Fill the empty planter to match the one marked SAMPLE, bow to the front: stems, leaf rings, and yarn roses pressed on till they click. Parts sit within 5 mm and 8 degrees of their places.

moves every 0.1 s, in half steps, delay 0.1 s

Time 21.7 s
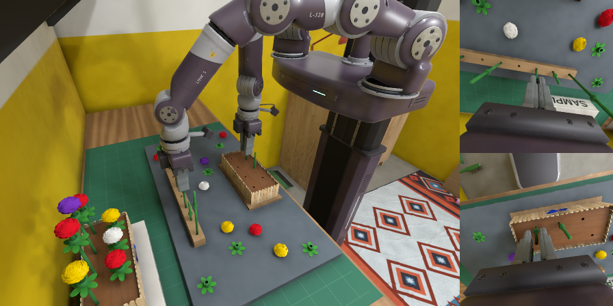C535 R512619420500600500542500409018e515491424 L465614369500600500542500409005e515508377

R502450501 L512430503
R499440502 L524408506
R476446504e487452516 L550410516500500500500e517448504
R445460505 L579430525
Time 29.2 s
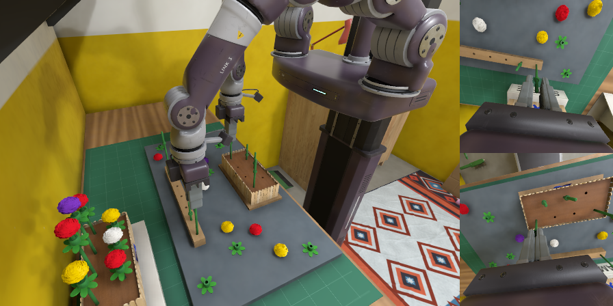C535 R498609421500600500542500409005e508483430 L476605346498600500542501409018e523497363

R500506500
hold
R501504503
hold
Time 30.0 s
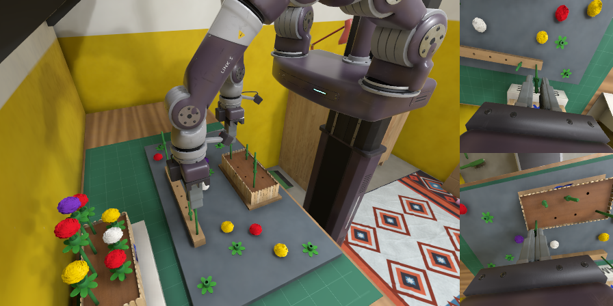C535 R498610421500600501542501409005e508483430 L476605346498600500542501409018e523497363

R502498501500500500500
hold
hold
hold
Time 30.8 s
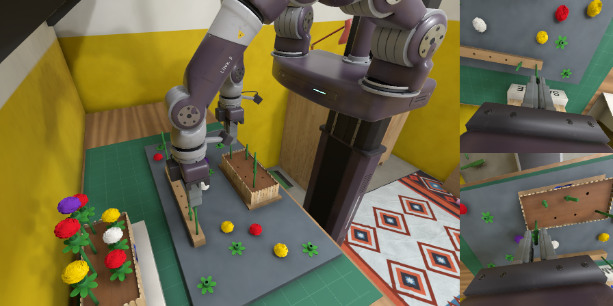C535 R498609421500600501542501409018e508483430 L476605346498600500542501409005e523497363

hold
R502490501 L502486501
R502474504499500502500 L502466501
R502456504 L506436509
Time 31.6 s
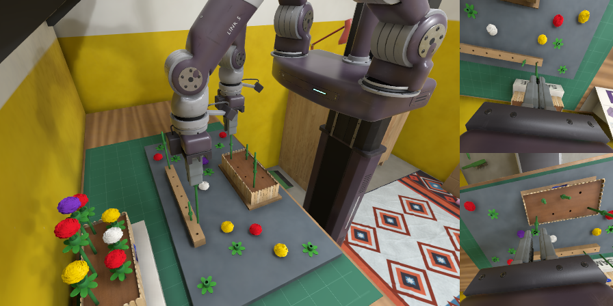C535 R496598420500600500542500409018e512473436 L479586351497600500542501409005e531479369

R411476490500502500500 L558458590
R399480489 L560472594
R397482490 L564480596
R397486490 L565486597
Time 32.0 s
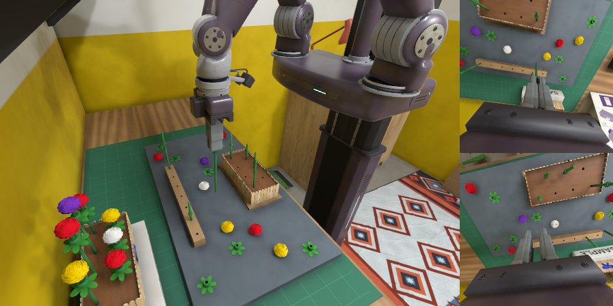C535 R478593418501600500542500409018e504475439 L491578370498600499542500409005e539468380

R395488489 L567496599502500497500
R398490488 L564516592
R398494488 L558538583
R416504490 L543552562
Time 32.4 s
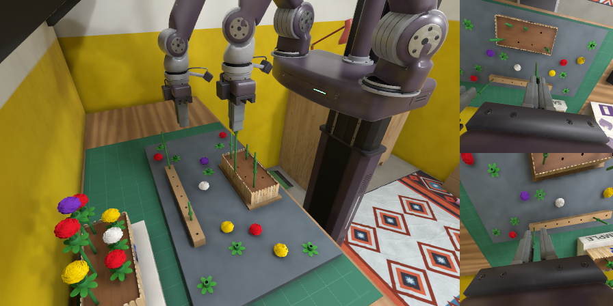C535 R456591416501600500542500409018e494483440 L504579389499600499542500409005e544465390

R441512492499500502500 L523552534501500498500
R467512495 L511538512
hold
hold
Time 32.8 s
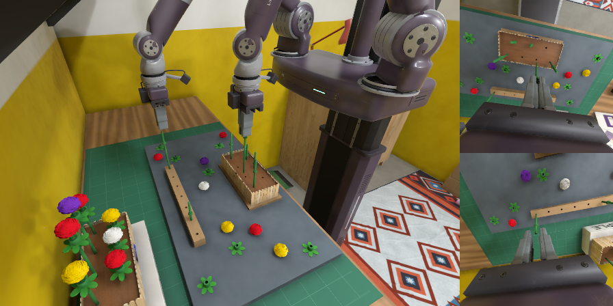C535 R444593415501600500542499409018e490489440 L507589395500600500542500409005e540469393

L504498501
hold
hold
R498512499 L505506503
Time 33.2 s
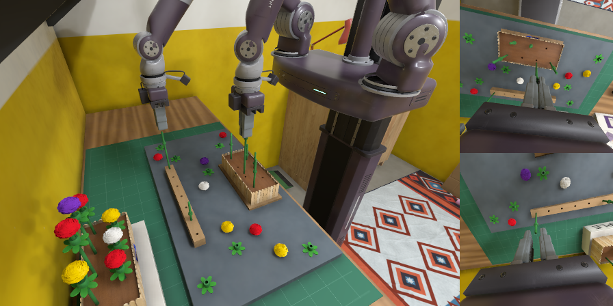C535 R445593415500600500542499409018e490488440 L508588395500600500542500409005e540469393

R496524499 L510514507
R497536501 L511518505
R500542500 L506518502
R503542499 L503520499
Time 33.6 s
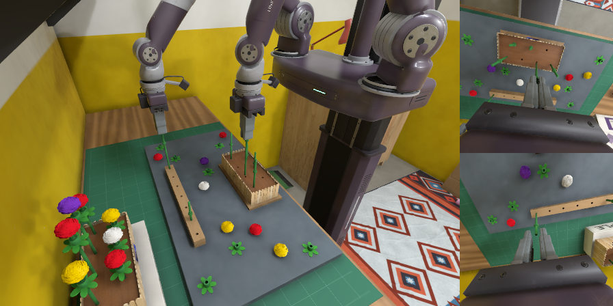C535 R444599415501600500542499409018e488494439 L509592396500600500542500409005e538471394

R503532499 L503524499
R502518501 L502528501
L502526501
L502520501
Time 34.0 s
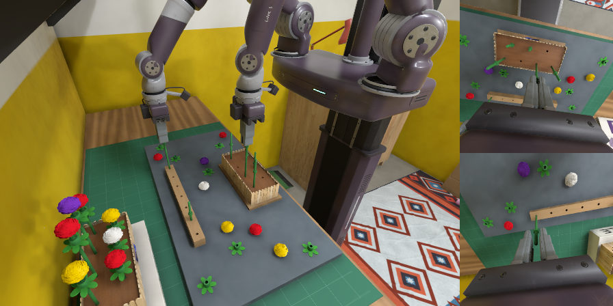C535 R444605414500600500542500409018e486497438 L509597396501600500542500409005e535476394

R503496499 L500512500
hold
L503500499
hold
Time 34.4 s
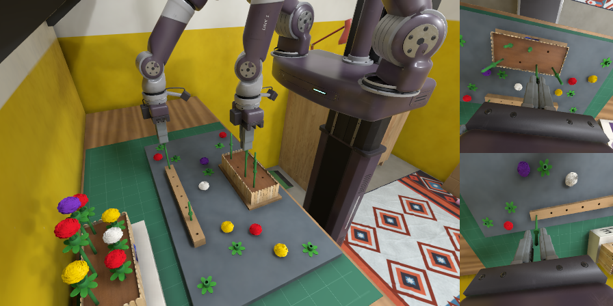C535 R444605414500600500542499409018e487497438 L509600396500600500542500409005e534477394

hold
R502498501500500500482 L502500501500500500513
hold
hold
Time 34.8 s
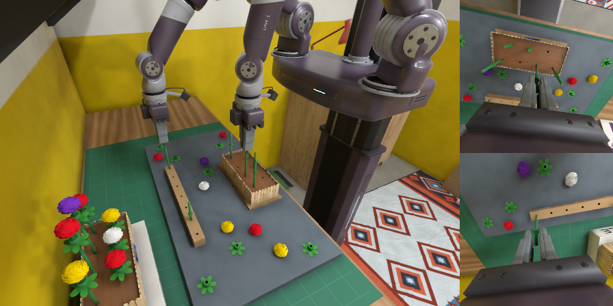C535 R444605414500600500542499409005e486497438 L509600396500600500542500409018e534477394

hold
R503494499 L503494499
R503478499 L503478499
R504458501 L503458499
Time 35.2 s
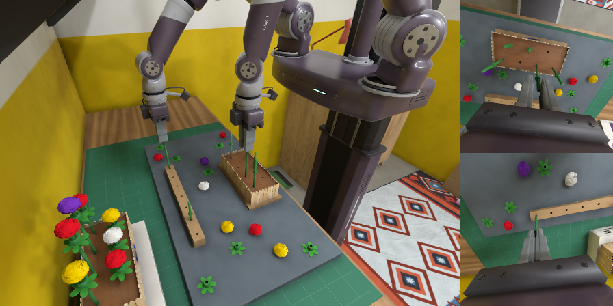C535 R444604414501600499542499409005e487496438 L509599396500600500542500409018e535476394

R512430500 L501446498
R527412499 L499448494
R555416495 L480470480
R582436491 L460498459
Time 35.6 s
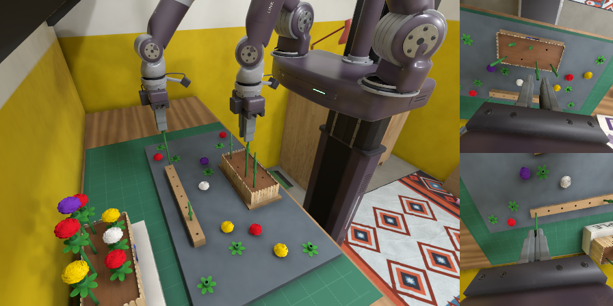C535 R447590414499600499542499409005e494483440 L508589395500600500542500409018e540470392

R597458487 L441522440
R605474485 L432534429
R611486487 L426540426
R615492489 L426542426
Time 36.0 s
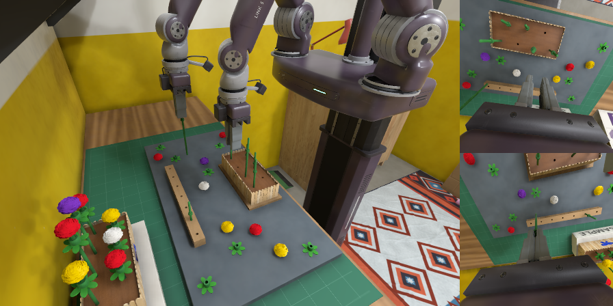C535 R467582412499600500542500409005e507471439 L495594383501600500542500409018e530479384

R615498489 L428544427
R615504489 L430546428
R610516488 L429548430
R600526489 L434550433
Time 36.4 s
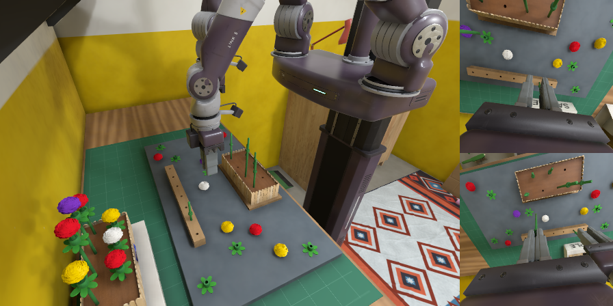C535 R490582409499600500542500409005e518466437 L480603368501600501542500409018e522494374

R571534494499498497500 L450546448
R541534496 L469538468
R519524500 L484522487
hold
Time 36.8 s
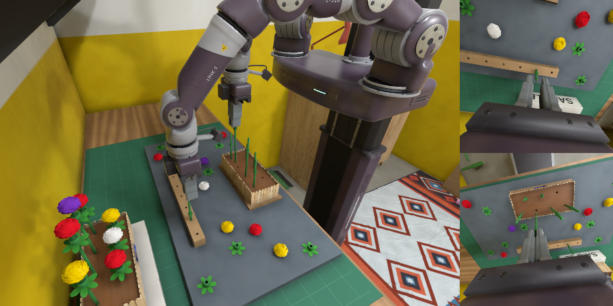C535 R502589407500600500542500409005e521469433 L470612358501600500542500409018e518506370

hold
hold
R508506503499500502500 L500512500
R511514505499500504500 L498526499501502503500
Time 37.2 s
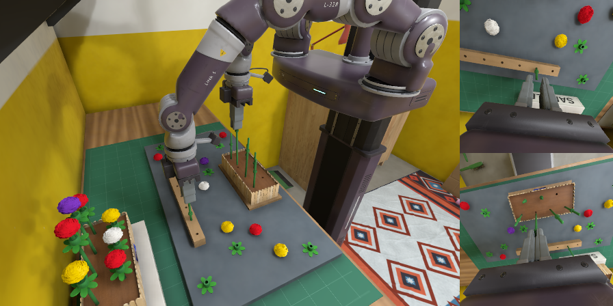C535 R503589408500600500542500409005e521469433 L470613358500600500542500409018e518507370

R509518504 L500538500
R503518502 L502544501
R501522503 L502540501
R502524501 L502530501
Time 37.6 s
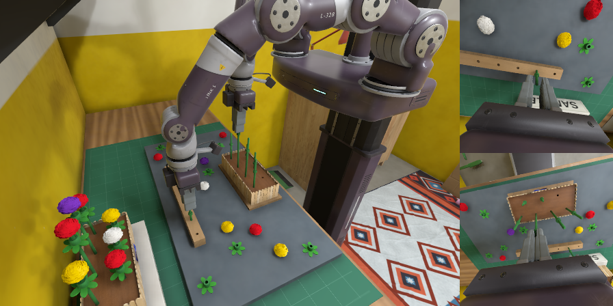C535 R504593408499600500542500409005e520472430 L470621358500600500541500409018e517514369

R502526501 L502516501
R502526501
R502520501
R502512501
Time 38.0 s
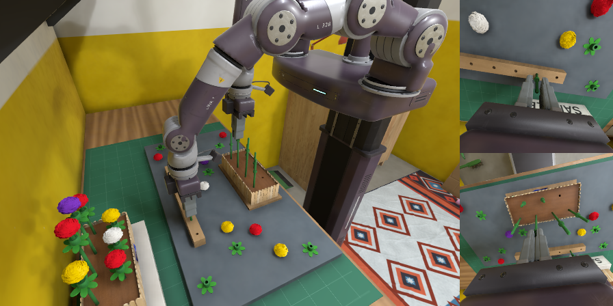C535 R504599408499600500542500409005e518476428 L470625358499600500541501409018e516516369

R502504501
hold
hold
R500498500
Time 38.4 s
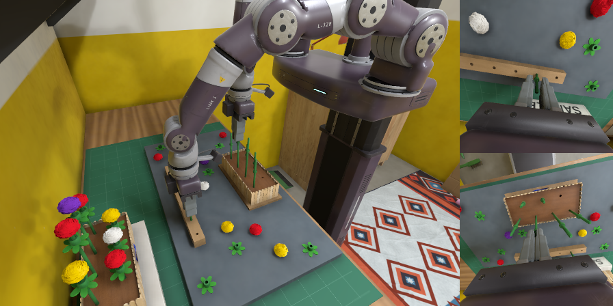C535 R504600408498600500542500409005e518476428 L470624358499600500541501409018e516516369

hold
R502500501 L502498501
hold
R502498501500500500500
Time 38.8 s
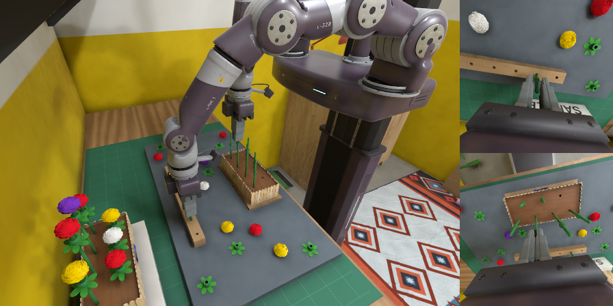C535 R504600408499600500542500409005e518476428 L470625358499600500541501409018e516516369

hold
hold
hold
R503498502500500500523 L502498501500500500482
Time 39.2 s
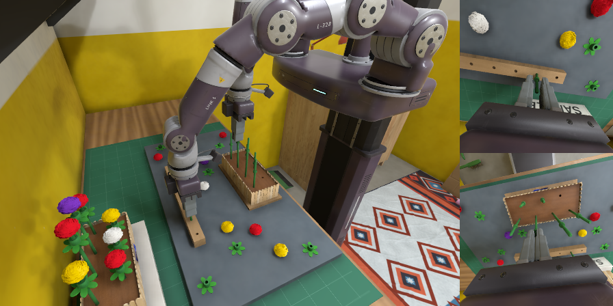C535 R504600408499600500542500409005e518476428 L470625358499600500541501409018e516516369

hold
hold
hold
hold
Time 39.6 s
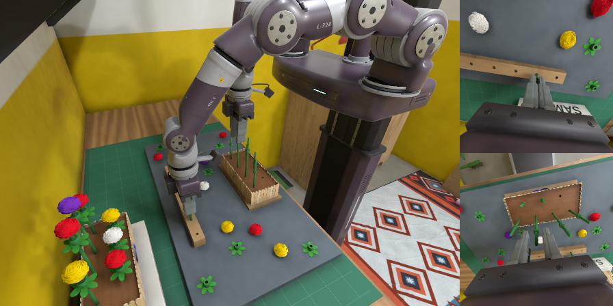C535 R504599408499600500542500409028e518476428 L470625358499600500541501409005e516516369

R502490501499500502500 L502486501
R501474503 L502466501
R501450503 L507436504
R499432504 L514410511
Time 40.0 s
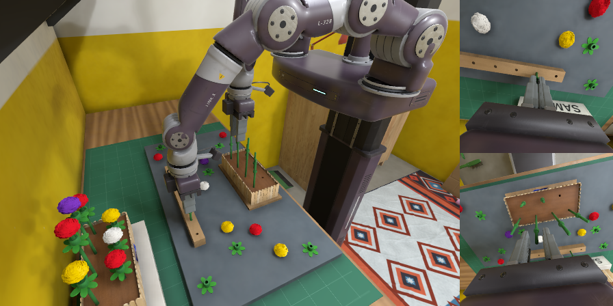C535 R504596408498600500542500409028e520472430 L470620358499600500541501409005e517510370

R484440513500498500500 L531402522
R461468527500496500500 L553410537
R438500541501494498500 L567424548
R422524550500494500500 L576436556501498496500
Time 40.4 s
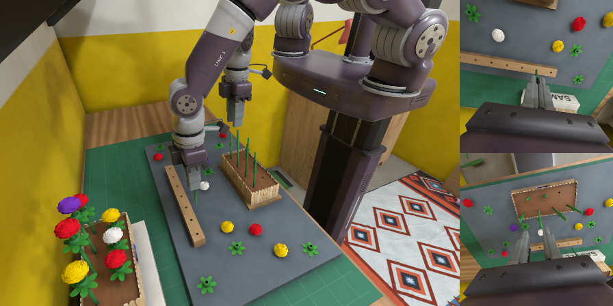C535 R498587412499600499544500410028e518467437 L477601363498600500541501409005e524489374

R416538553502494501500 L582446561
R415546554502494501500 L587454561
R417548554502494501500 L590458563
R420550553501496503500 L592460564
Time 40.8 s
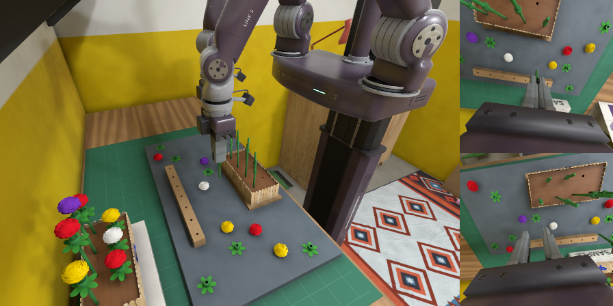C535 R481595422500600499548499412028e504476441 L494591375499600500542500409005e535474382

R420552553501496503500 L590460563
R418552552501494503500 L591460562
R418552552501494503500 L584470557
R418550552501496503500 L574486551
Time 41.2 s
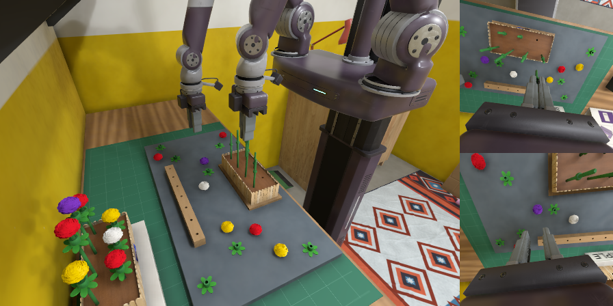C535 R464606433501600499552499414028e491487447 L512583388499600500542500409005e548463389

R418550552501496503500 L554522538
R418552552502494504500 L530562520
R417552551503494502500 L512590508
R417552551502496501500 L503602502
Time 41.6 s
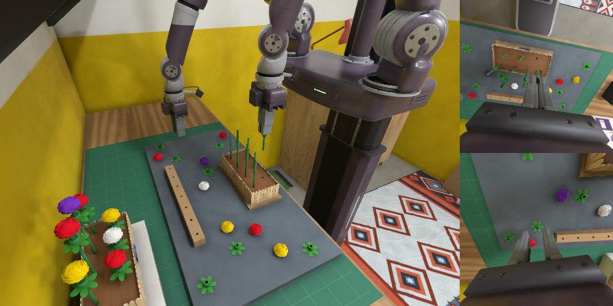C535 R447617444501600499555499416028e480501455 L521590394501600500542500409005e543469392

R420550550501496503500 L504592501
R424550551501494503500 L504570501
R436540544 L504540501
R452530533501498503500
